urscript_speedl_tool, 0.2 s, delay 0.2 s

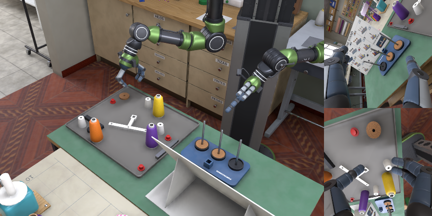R -138 841 1209, 6 100 0, 76 -4 65, 57, tips 0 -38 135, 12 36 136, -12 36 137. L 282 788 993, -68 28 -67, -13 86 50, 126, tips 0 75 145, 12 -74 147, -12 -74 147. Base. Camera 1787, 0 63 77, 100 0 0

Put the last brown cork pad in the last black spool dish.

speedl(in_tool([0.032, -0.006, 0.203, 0.04, 0.01, 0.11]), a=5) # right
rq_move(140) # right
set_thumb([0.000, 0.000, 0.000]) # right
set_index([0.000, 0.000, 0.000]) # right
set_middle([0.000, 0.000, 0.000]) # right
speedl(in_tool([0.002, 0.001, 0.000, 0.00, 0.00, 0.00]), a=5) # left
rq_move(0) # left
set_thumb([0.000, 0.000, 0.000]) # left
set_index([0.000, 0.000, 0.000]) # left
set_middle([0.000, 0.000, 0.000]) # left
set_base([0.000, 0.000, 0.00])
